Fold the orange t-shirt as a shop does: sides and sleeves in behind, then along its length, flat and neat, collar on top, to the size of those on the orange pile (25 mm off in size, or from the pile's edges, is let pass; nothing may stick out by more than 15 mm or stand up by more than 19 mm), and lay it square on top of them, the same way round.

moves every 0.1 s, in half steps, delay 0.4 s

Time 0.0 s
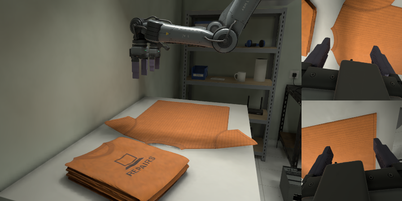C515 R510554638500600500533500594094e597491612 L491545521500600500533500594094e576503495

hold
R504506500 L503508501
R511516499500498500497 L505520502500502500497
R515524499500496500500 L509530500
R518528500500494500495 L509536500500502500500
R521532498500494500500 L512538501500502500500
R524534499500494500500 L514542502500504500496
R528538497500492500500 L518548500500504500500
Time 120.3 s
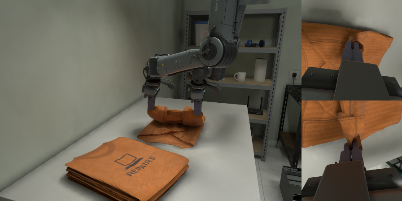C515 R558587513509596527532471590007e603511561 L504587532494595532532471590004e557512446

hold
L501500502
R502500504 L500500504 B500501500
R502500508 L502500508 B499503500
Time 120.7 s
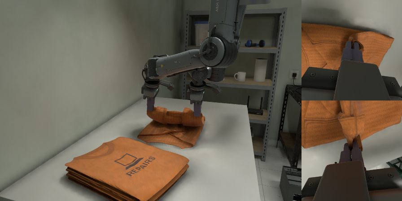C515 R557588512510596527532471590007e602511560 L503587531495594533532471590004e557512446

R503500510 L503500510 B499505500
R503500510 L504500512 B499506500
R503500514 L503498514 B498508500
R505500518 L505498518 B498509500
R507500517 L507500517 B498510500
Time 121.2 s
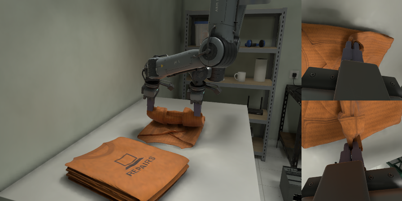C515 R558588513510596527532471590007e603511560 L503588532495594533532471590004e557512445

R507500521 L505500522 B498510500
R507500526 L507500526 B497511500
R507498526 L508500525 B497513500
R508500528 L508500525 B497514500
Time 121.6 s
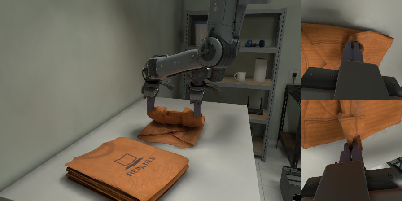C515 R558588512510596527532471590007e603512560 L503587531495594533532471590004e555512444

R507500526 L507500526 B497514501
R508500529 L508500529 B497514501
R509500531 L510500533 B497515500
R509500531 L508500532 B497516500
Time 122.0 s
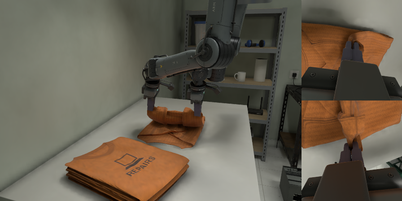C515 R558588513510596527532471590007e603512560 L504588532495594533532471590004e553512442

R509500531 L509500531 B497516500
R509500531 L509500531 B497516500
R510500533 L509498534 B496516500
R510500533 L508498532e488498520 B496516500
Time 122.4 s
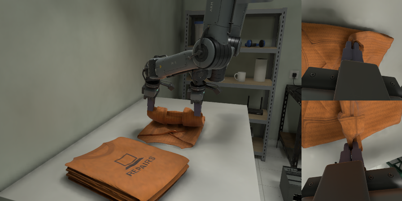C515 R558587513509596527531471590007e604512559 L504588532495594533532471590004e550512440

R509500531 L511500530e488498520 B496516500
R509500531 L509500531e491498522 B497516500
R508500529 L509500531e494496523 B497515500
R508500529 L507500530e493496522 B497515501
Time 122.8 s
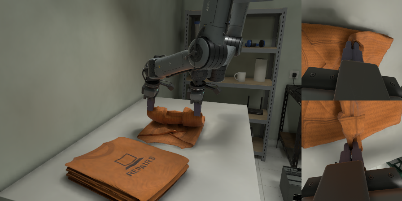C515 R558587513509596527532471590007e605511558 L503587532495594533532471590004e546512437

R508500529 L508500528 B497514501
R507502526 L507498526 B497513500
R507500526 L507498526 B497513500
R507500523 L507500523 B498512500
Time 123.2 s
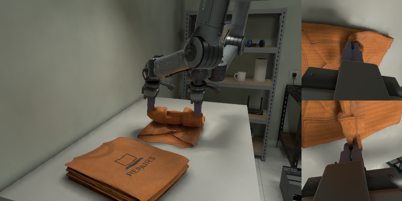C515 R558587513509596527532471590007e607510556 L504587532495594533532471590004e542512435

R506500520 L506500520 B498511500
R506500520 L504500521 B498509500
R507500517 L507500517 B498508500
R505500513 L505500513 B498507500
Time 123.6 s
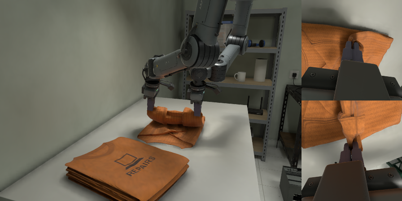C515 R558587513510596527531471590007e610509553 L503587532495594533532471590004e540511434

R504500512 L502500512 B499506500
R503500510 L503500510 B499505500
R502500508 L502498508 B499503500
B500502500
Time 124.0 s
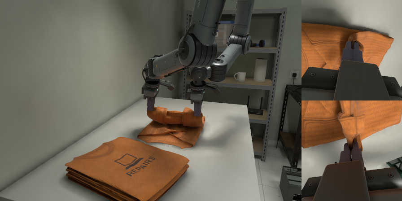C515 R558587513509596527531471590007e611509551 L504588532495594532532471590004e538510433

hold
hold
hold
R500500500
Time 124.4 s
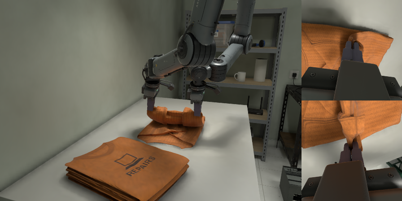C515 R558588513509596527531471590007e613508549 L503587532495594533531471590004e537510433

hold
hold
hold
R497504495502500499500 L498504496502500499500
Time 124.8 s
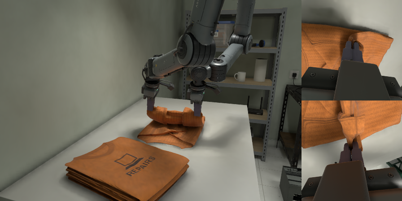C515 R558588513509596527531471590007e612508549 L503587532495594533531471590004e537510433

R495510491505500497500 L495510491505500497500
R493514486508500498500 L493514483507500496500
R493516483510500497500 L493516481510500497500
R491518478509500495500 L492518480512500496500
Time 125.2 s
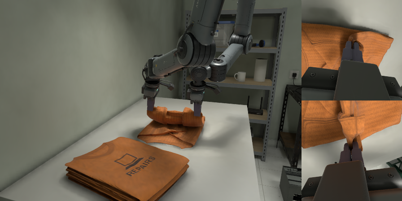C515 R558588513510596528531471590007e612508549 L503587532495594533531470590004e537510433

R490522476511500494500 L489522479511500494500
R491524473513500495500 L487524475511502494500
R489524474513500495500 L489526474512502494500
R488524472513500495500 L488526472514500493500
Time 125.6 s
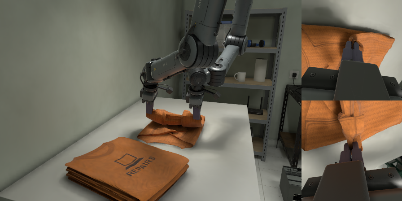C515 R556591510512593534531464588007e606509547 L502591528497592538531464588004e538510430

R488524472513500495500 L489524474514500493500
R489522474512500496500 L490524476513500495500
R490522476512500496500 L489522479512500496500
R491520478512500496500 L489520479511500494500
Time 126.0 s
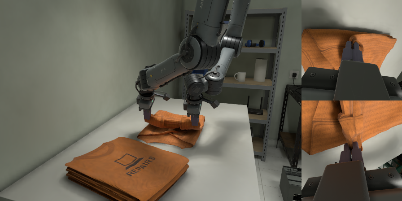C515 R554596504515589543529455584007e597511538 L499596523502588547530455584004e538511427

R492516480510500497500 L490518480509502495500
R493514486507500496500 L493514486507502496500
R496512488505500497500 L497510490505500497500
hold
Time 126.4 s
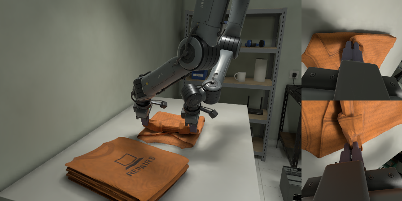C515 R551601499518584551528446579007e591511525 L497601518505583555528446579004e537511424

hold
hold
R498500501
hold
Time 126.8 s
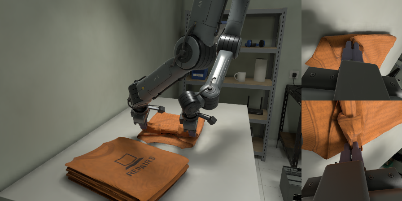C515 R550604495519581556526441576007e588510515 L496604515508580559527441576004e534511423

hold
hold
hold
hold
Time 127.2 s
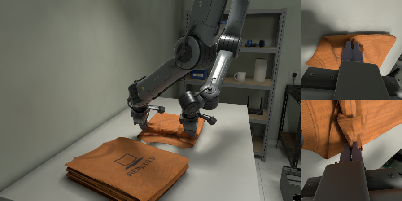C515 R550604495519581556526441576007e588510515 L496604515508580559527441577004e534511423

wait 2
L500500500500500500503
hold
R500500500500500500506 L499500498500500500507
R499498498
R499498498500500500516 L499498498500500500510
R498496496 L498498496
R499496494500500500522 L497496495500500500506
R498494492 L498494492
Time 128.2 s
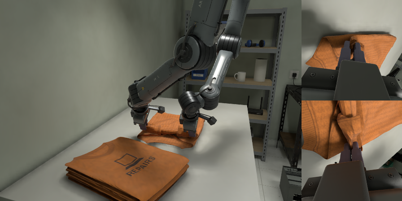C515 R550604495519581556526441576007e588510515 L496604515508580559527441577011e534511423

R496492488 L496494488500500500503
R493490483 L493492483
R493488481498500501503 L493488481
R496486488496500502500 L497486486496500500500
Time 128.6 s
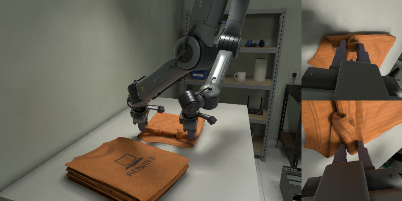C515 R550603494519581556526441576029e587510515 L495603514508580559527441576027e534511422

R499486498492500502500 L501484497491502500500
R497484506488500504500 L506482503488504502500
R495480512487502505500 L508480507487502500500
R496480513488500504500 L513480507487502500500
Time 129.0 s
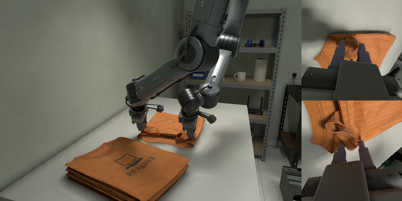C515 R548601491519582555527442577032e586510514 L494601510508581558527442577030e535511419

R496480513491500505500 L512480510489502501500
R497482513493500504500 L509484509491502500500
R498488510494500501500 L508488507494500501500
L505492504
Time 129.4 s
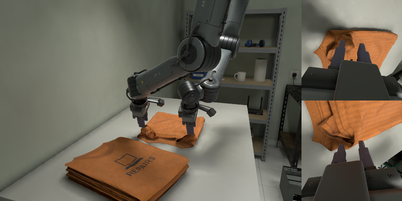C515 R548597492517587547529450582032e588511521 L496597511508586551528449581030e536512419

hold
R502500499
hold
hold
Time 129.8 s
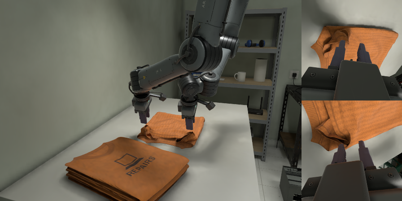C515 R547594495515589543530455584032e590511529 L498594513508589545529454584030e538512420

hold
hold
hold
hold
